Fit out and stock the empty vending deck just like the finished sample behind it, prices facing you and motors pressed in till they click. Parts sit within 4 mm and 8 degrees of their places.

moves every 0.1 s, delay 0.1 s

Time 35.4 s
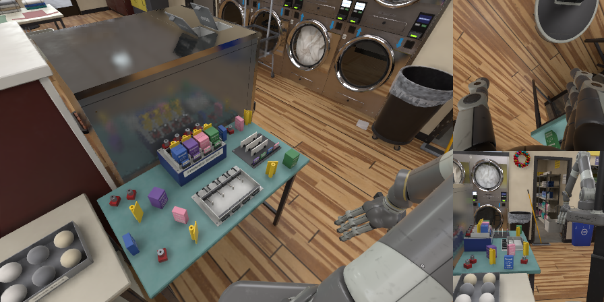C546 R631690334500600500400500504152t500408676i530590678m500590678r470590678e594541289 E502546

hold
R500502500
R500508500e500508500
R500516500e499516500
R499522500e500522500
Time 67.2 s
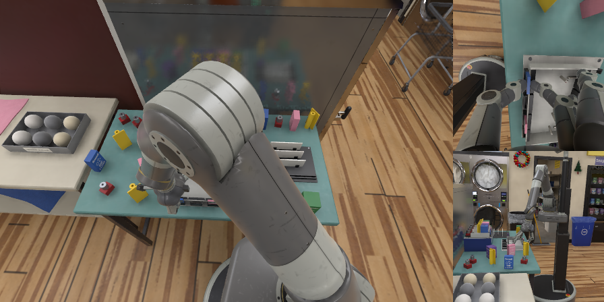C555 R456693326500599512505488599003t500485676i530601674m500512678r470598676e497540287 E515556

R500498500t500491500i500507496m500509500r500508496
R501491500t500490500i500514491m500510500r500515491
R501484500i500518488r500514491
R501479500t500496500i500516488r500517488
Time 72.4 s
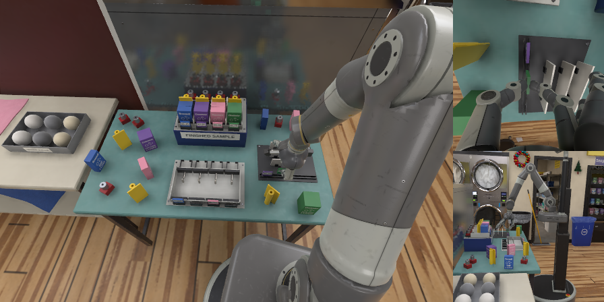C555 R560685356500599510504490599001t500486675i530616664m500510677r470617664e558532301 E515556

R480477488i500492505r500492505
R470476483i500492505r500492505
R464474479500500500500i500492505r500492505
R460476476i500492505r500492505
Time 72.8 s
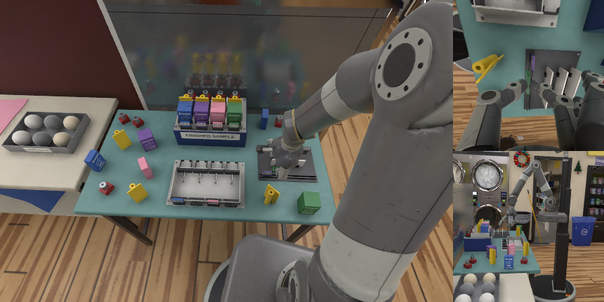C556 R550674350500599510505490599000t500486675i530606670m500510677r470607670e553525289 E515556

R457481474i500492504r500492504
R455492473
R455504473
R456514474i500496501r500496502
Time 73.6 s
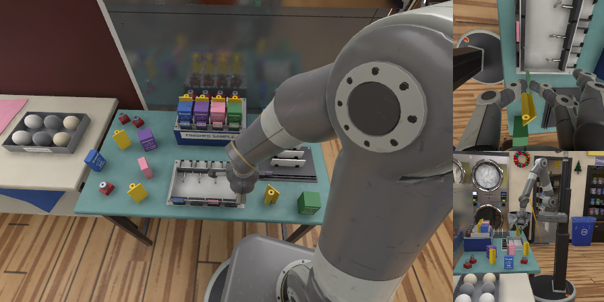C555 R514677328501599510505490599000t500486675i530594676m500510677r470595676e538521278 E515556

R484518490
R492517495
R498515498
R500509500
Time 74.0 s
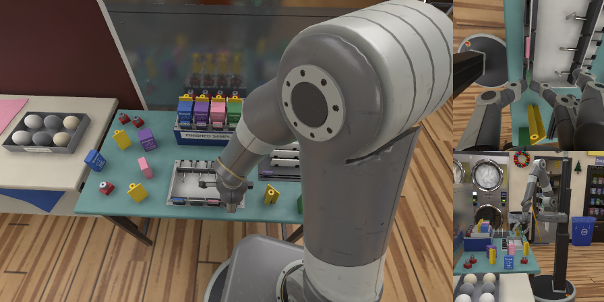C555 R507685324501600510505490599000t500486675i530594676m500510677r470595677e529525284 E515556

R500503500
hold
hold
hold
R501501500501501500500
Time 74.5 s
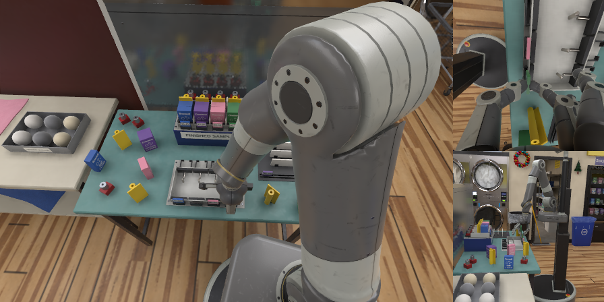C555 R507687324500599510505490599000t500486675i530594676m500510677r470595677e527526286 E515556

R501502499
R500503499
R500504500
R500505500
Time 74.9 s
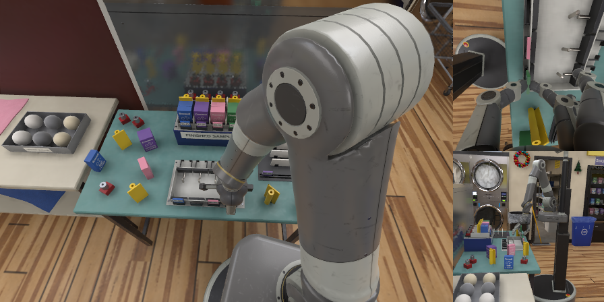C555 R507687324500599511505489599000t500486675i530594676m500510677r470595677e526526286 E515556

R500505500
R500506500
R500506500
R500507500
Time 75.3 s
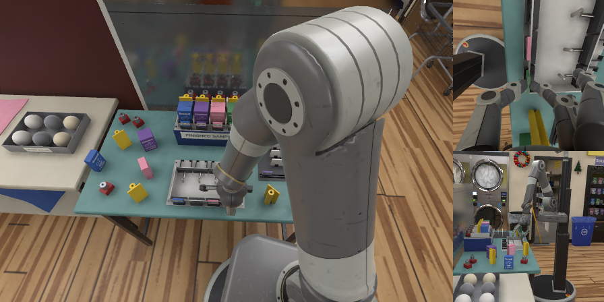C555 R507689324500599511506489599000t500486675i530594676m500510677r470595677e524528288 E515556

R500507500
R500505500
R500503500
hold
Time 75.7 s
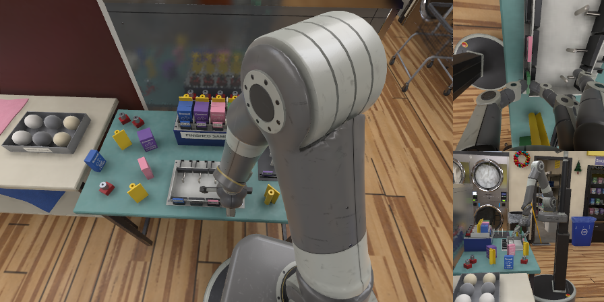C555 R507693324500599511505489599000t500486675i530594676m500510677r470595677e521530290 E515556

hold
R500501500t500508497m500489495
Rt500503499m500496499
R500501500t500499500m500501500
Rt500498500m500502500
R500500500t500496500m500503500
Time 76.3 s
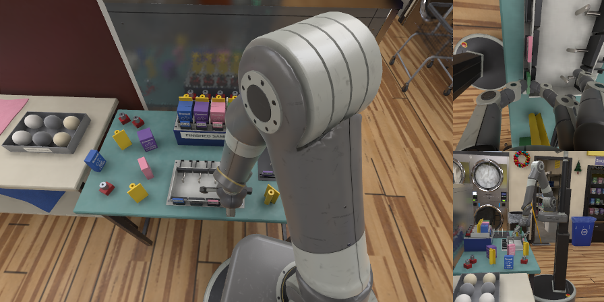C555 R507693324500599511505489599003t500486675i530594676m500512678r470595677e521530291 E515556

R501498500t500495500m500504500
R501491500t500489500i500513493m500510500r500515492
R500484500t500491500i500522488r500522487
R500480500t500494501r500522486
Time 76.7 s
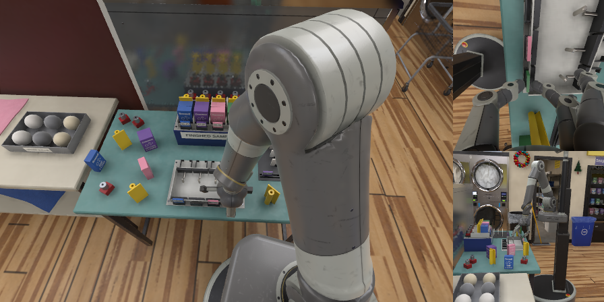C556 R507690324500599511505489599016t500479675i530600673m500518677r470601673e523529289 E515556

R502478501i500514491m500503501r500515490
R509483507t500499501i500511492r500510492
R517489514i500509493r500507494
R524491521
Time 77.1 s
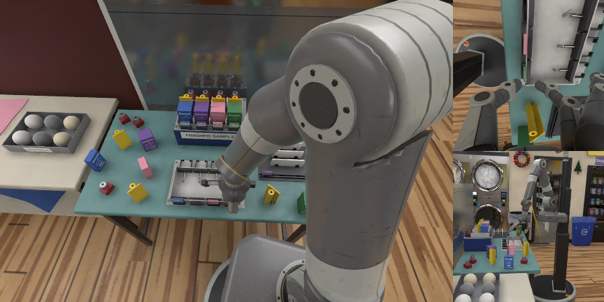C555 R510682326500599511505489599025t500475676i530621661m500523678r470621660e530524283 E515556

R529491526
R535492530i500501499
R538493533i500501499
R539494534
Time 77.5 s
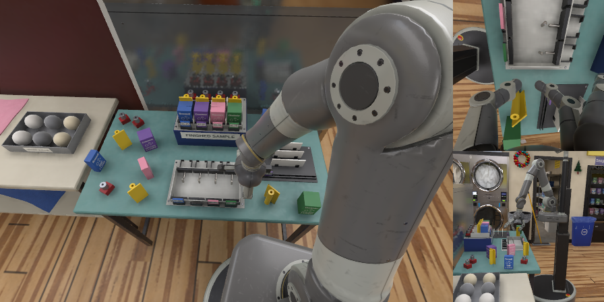C555 R524679338500599511505489599025t500474676i530624658m500523678r470624657e540524285 E515556

R539496533
R535502530
R530508526
R523514520
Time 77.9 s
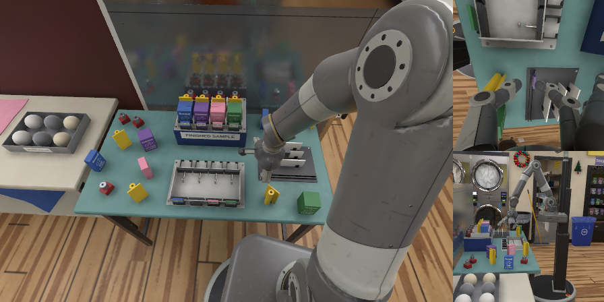C555 R540678352500599510505490599025t500474676i530625657m500523678r470624657e549526291 E515556

R515517513
R507516506
R502513501
R500508500
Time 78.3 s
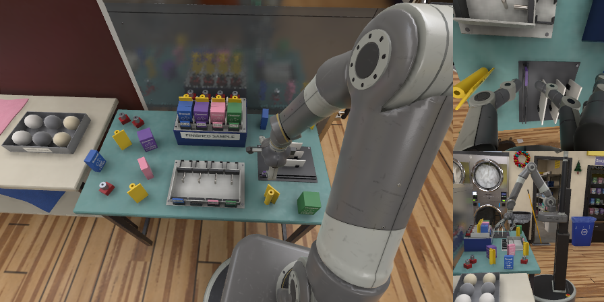C556 R545685357500599510505490599025t500474676i530625657m500523678r470624657e552531300 E515556

R500503500
R500501500
hold
hold
hold
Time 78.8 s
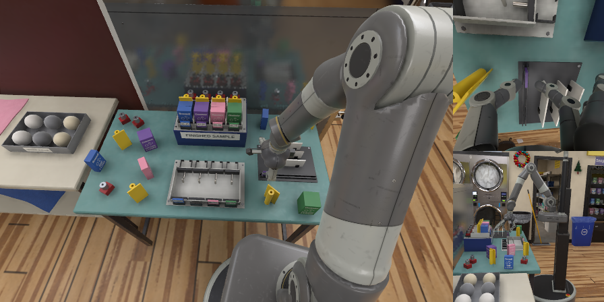C555 R545687357500599511505489599025t500474676i530625657m500523678r470624657e552532302 E515556

R501503499499500500500t500506500m500494500
R501506499
R501509500t500506500m500494500
R501511501t500506500m500494500
R500510500t500506500m500494500
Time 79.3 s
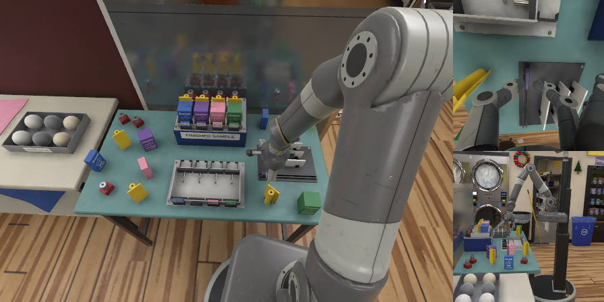C555 R546690356500600510505490599015t500479676i530625657m500518678r470624657e552533304 E515556

R500509500t500506500m500494500
R500506500t500506500m500494500
R500503500t500506500m500494500
Rt500503499i500499501m500495498
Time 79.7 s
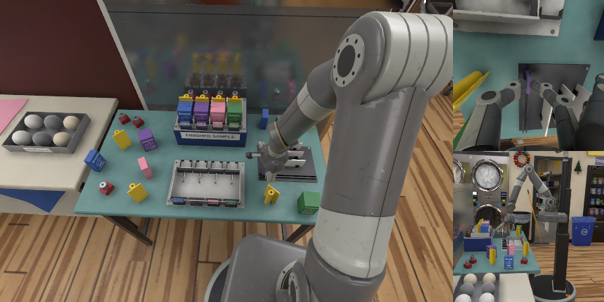C555 R546693357500600510505490599003t500485676i530625657m500512679r470624657e551536307 E515556

Rt500506497i500495505m500488494r500495504
Rt500510495i500493506m500482491r500493506
Rt500511495i500493506m500482491r500492506
R500499500t500512495i500492506m500481491r500492506
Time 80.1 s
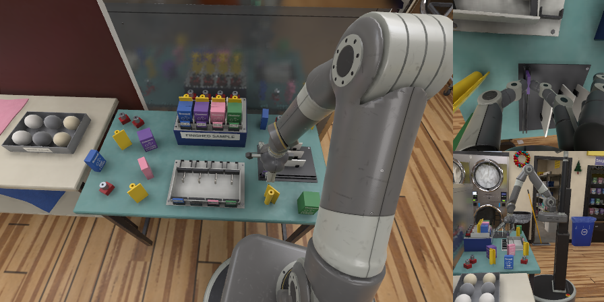C555 R546694357500600510505490599001t500487676i530621660m500511678r470621660e551536307 E515556

R500491500i500492506r500492506
R500482500i500492506r500492505
R500477499i500492505r500492505
R498477498i500492505r500492505
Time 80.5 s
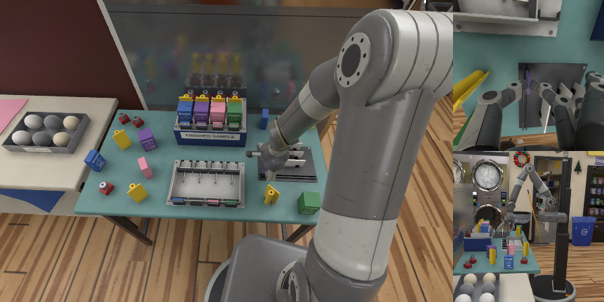C556 R546690357500599510505490599000t500487676i530612667m500511678r470611667e552533304 E515556

R489482495r500492505
R478488491i500493504r500492505
R467491487r500491504
R460492483
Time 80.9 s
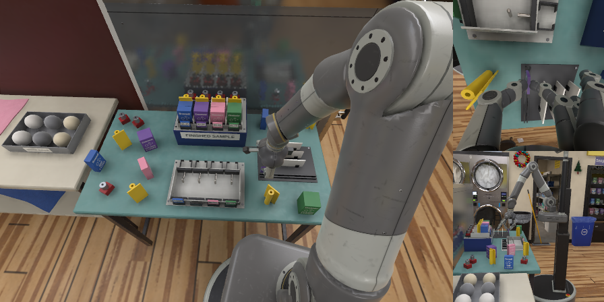C555 R540682354500599510505490599000t500487676i530604672m500511678r470602673e550529297 E515556

R454494480
R450496478i500498501r500498501
R449497479
R450498479
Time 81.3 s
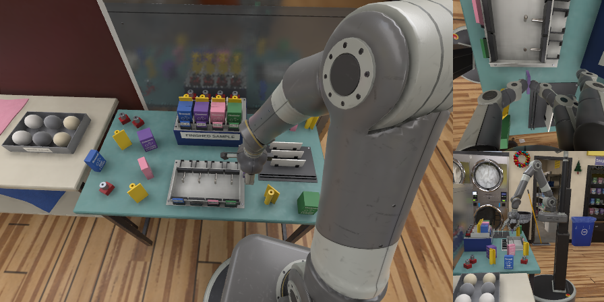C555 R521679346501599510506490599000t500487676i530600674m500511678r470595676e539526291 E515556

R450498478
R449498478500499500500
R449498478
R450499479
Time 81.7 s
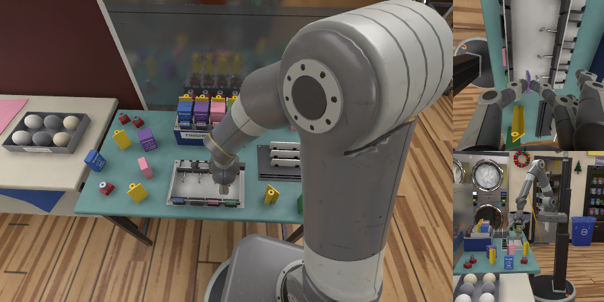C555 R498678336501599510505489599000t500487676i530599675m500511678r470594676e528526286 E515556

R455502481
R461506483
R470511487
R480514491
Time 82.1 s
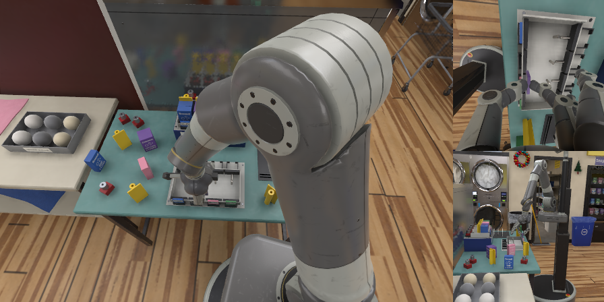C555 R480678329501599510505489599000t500487676i530599675m500511678r470594676e518528284 E515556

R491515496
R498514499
R500509500
R500503500
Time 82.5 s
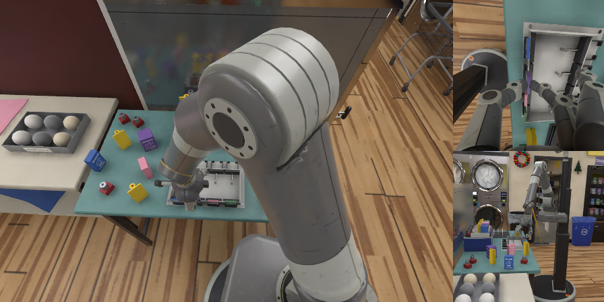C555 R473685325501599510505490599000t500487676i530599675m500511678r470594676e512532286 E515556

hold
R501500500
hold
hold
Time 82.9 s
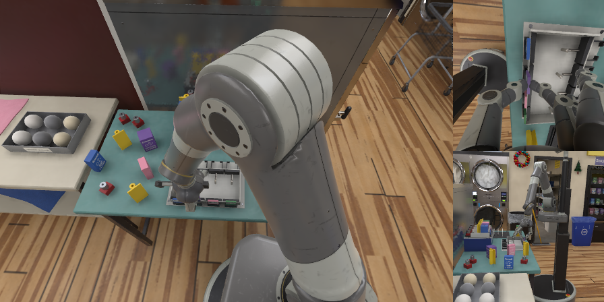C555 R473686326501599510505490599000t500487676i530599675m500511678r470594676e511532287 E515556

hold
R500501499502500501500
R501502498503501501500
R501503498
R500503500
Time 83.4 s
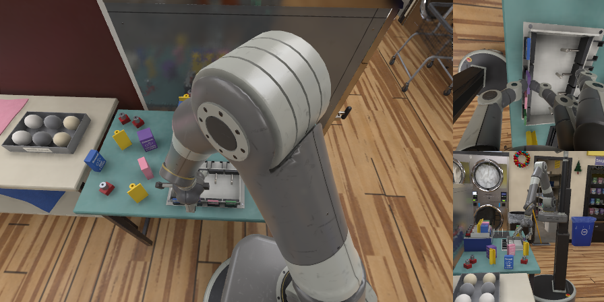C555 R473687325500599512505488599000t500487676i530599675m500511678r470594676e510532285 E515556

R500505501
R500506500
R500506500
R501506500
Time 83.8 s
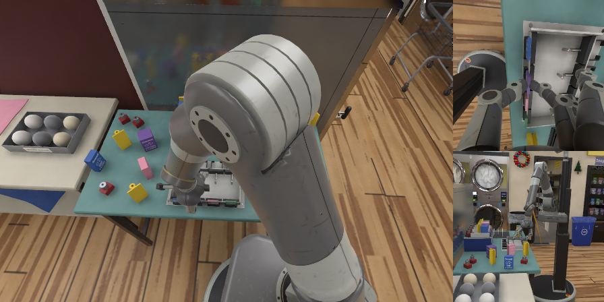C555 R473689325500599513506487599000t500487676i530599675m500511678r470594676e508533286 E515556

R501507500
R500507500
R500505500
R500503500
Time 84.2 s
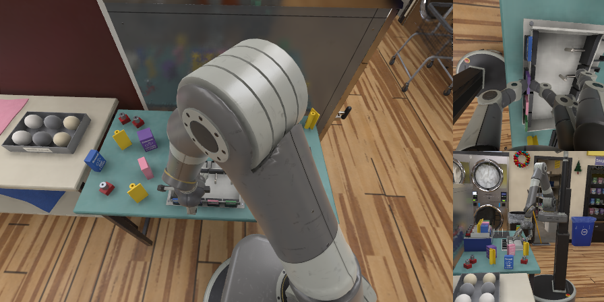C555 R473692325500599513506487599000t500487676i530599675m500511678r470594676e506535287 E515556

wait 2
R500501500t500508497i500499500m500486494
Rt500503499m500495498
Rt500499500i500501500m500501500
Rt500498500i500501500m500502500
Rt500496500m500503500
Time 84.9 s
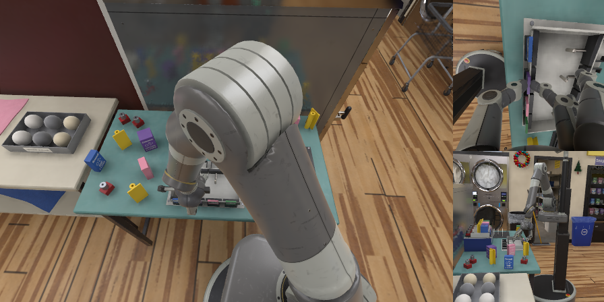C555 R473693325500599513506487599002t500487676i530598675m500512679r470594676e506535288 E515556

R500499500t500495500m500504500
R500492500t500493500i500512493m500506500r500514493
R500485500t500495500i500519488r500517491
R501481500t500497500i500518487m500503500r500517490
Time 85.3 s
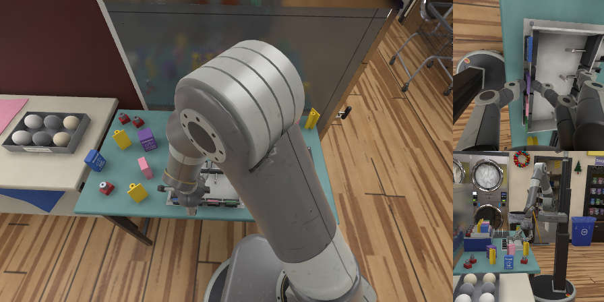C556 R473692325500599513506487599011t500482676i530601674m500516679r470597675e507535287 E515556

R501481500i500514489r500516489
R500484500i500508493r500514490
R500488500i500508493r500511492
R500493500r500506495
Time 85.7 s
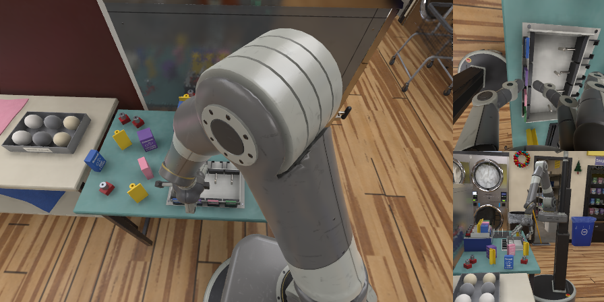C555 R473684325500599513506487599016t500479676i530618663m500519679r470619662e512530284 E515556

R500497500
Ri500505496
R500500500r500502498
hold
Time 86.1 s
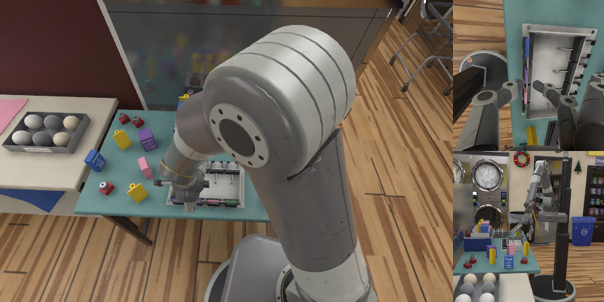C555 R473682325500599513506487599016t500479676i530620661m500519679r470623659e513529283 E515556

hold
Rt500497501i500499501m500503501r500501499
Rt500480506i500491507m500520505r500493505
Rt500459507i500480514m500539505r500483512
